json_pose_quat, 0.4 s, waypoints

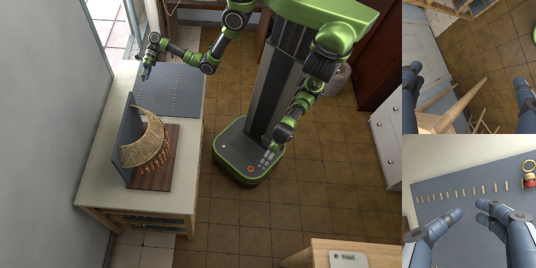R 411 -614 83, 43 -2 -90, -76 -55 -35, 17, tips 0 -17 145, 12 18 147, -12 16 146. L 300 251 22, 52 7 -85, -84 -11 -53, 126, tips 0 75 145, 12 -74 147, -12 -74 146. Base. Camera 974 427 1340, -36 -35 -86, -70 71 0
{"right": {"position": [0.411, -0.614, 0.083], "rotation": [0.097, -0.858, 0.463, -0.198], "gripper": 0.017, "thumb": [0.000, -0.017, 0.145], "index": [0.012, 0.018, 0.147], "middle": [-0.012, 0.016, 0.146]}, "left": {"position": [0.300, 0.251, 0.022], "rotation": [0.208, -0.724, 0.632, -0.180], "gripper": 0.126, "thumb": [0.000, 0.075, 0.145], "index": [0.012, -0.074, 0.147], "middle": [-0.012, -0.074, 0.146]}, "base": [0.000, 0.000, 0.000]}

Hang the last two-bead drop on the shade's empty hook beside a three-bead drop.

{"right": {"position": [0.360, -0.688, 0.052], "rotation": [0.001, -0.799, 0.601, -0.002], "gripper": 0.018, "thumb": [0.000, -0.018, 0.145], "index": [0.012, 0.017, 0.147], "middle": [-0.012, 0.017, 0.146]}, "left": {"position": [0.300, 0.252, 0.022], "rotation": [0.207, -0.724, 0.632, -0.181]}}
